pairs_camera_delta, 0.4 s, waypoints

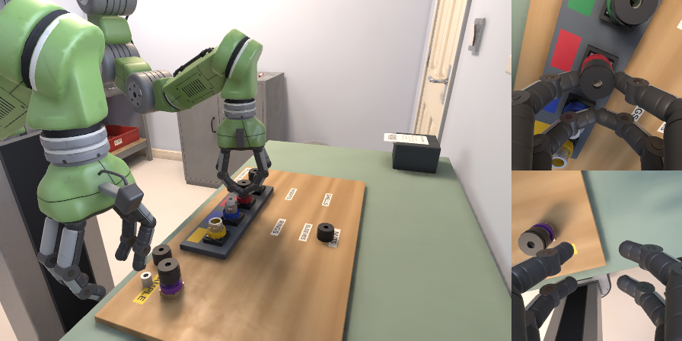R -180 121 397, 2 91 40, -56 35 -75, 40, tips 18 -28 147, 18 28 147, -18 28 147, -18 -28 146. L -25 34 660, 3 91 40, 100 -3 0, 25, tips 18 20 147, 18 -20 147, -18 -5 142, -18 6 142. Base. Camera 374, -2 -91 -40

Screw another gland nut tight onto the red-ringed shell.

R: position x=+0 y=+0 z=-1 rotation rx=+0.2 ry=+0.1 rz=+0.3 grip=-1 thumb thumb_x=+0 thumb_y=+0 thumb_z=+0 index index_x=+0 index_y=+0 index_z=+0 middle middle_x=+0 middle_y=+0 middle_z=+0 ring ring_x=+0 ring_y=+0 ring_z=+0 | L: position x=-14 y=-2 z=+6 rotation rx=+1.5 ry=+47.8 rz=+21.2 grip=-14 thumb thumb_x=+0 thumb_y=-18 thumb_z=-7 index index_x=+0 index_y=+25 index_z=-10 middle middle_x=+0 middle_y=+9 middle_z=-4 ring ring_x=+0 ring_y=-9 ring_z=-4 | base forward=+0 left=+0 turn_left=+0.0
